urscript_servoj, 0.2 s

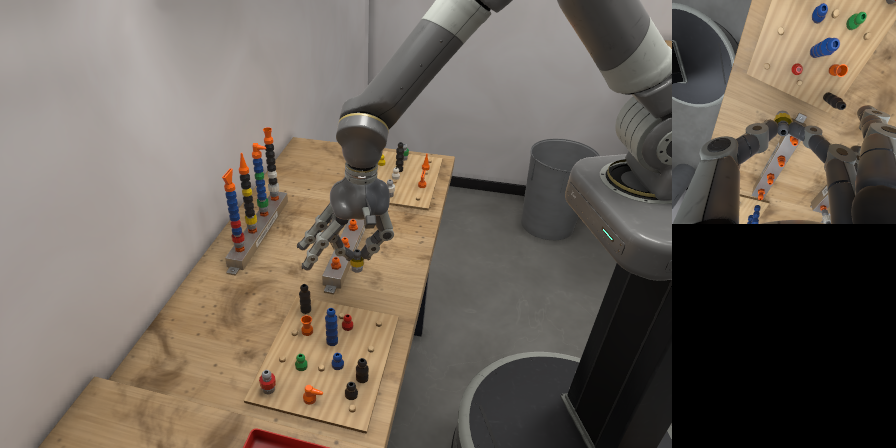R joints 8 33 1 110 -11 41 -17, 581 -68 140, 4 0 -100, 100 -1 4, 12, tips 0 -20 175, 30 103 173, 0 16 178, -30 108 170. Torso joints 804. Base. Camera 708 776 840, -8 -80 -60, -99 12 -2
servoj([0.1449, 0.5755, 0.0146, 1.9146, -0.1864, 0.7086, -0.3050])
rq_move(235)
set_thumb([0.000, -0.020, 0.175])
set_index([0.030, 0.103, 0.173])
set_middle([0.000, 0.016, 0.178])
set_ring([-0.030, 0.108, 0.170])
set_torso([0.804])
set_base([0.000, 0.000, 0.0000])

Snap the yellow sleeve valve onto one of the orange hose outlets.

servoj([0.2154, 0.6011, -0.0199, 1.8731, -0.1613, 0.7288, -0.3040])
rq_move(254)
set_thumb([0.000, -0.013, 0.173])
set_index([0.030, 0.099, 0.175])
set_middle([0.000, 0.006, 0.174])
set_base([0.000, 0.000, -0.0005])
